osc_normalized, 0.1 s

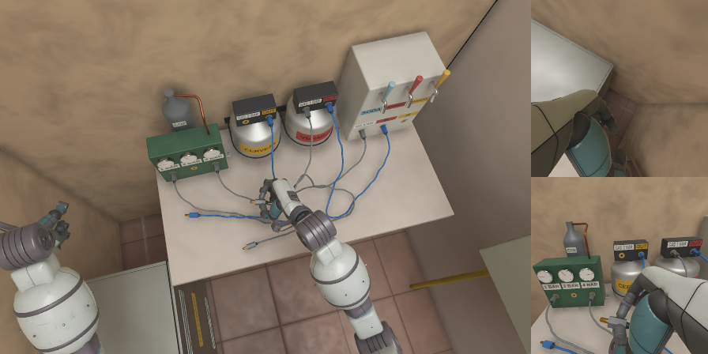R 691 -277 196, 36 45 -82, 84 -53 7, 5, tips 24 36 135, 27 67 137, 8 56 80. L 896 231 304, 68 -44 -58, 28 -58 77, 16, tips 24 -32 133, 25 -84 135, 9 -54 93. Base. Camera 395 -121 1243, 32 -18 -93, -50 -86 0

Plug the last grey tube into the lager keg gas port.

[0.050, -0.017, 0.020, -0.008, -0.009, -0.114, 1.00, 0.000, 0.000, 0.000, 0.000, 0.000, 0.000, 0.000, 0.000, 0.000, 0.000, 0.000, 0.000, 0.000, 0.000, 0.000, 0.72, 0.000, 0.000, 0.000, 0.000, 0.000, 0.000, 0.000, 0.000, 0.000, 0.000, 0.000, 0.000]
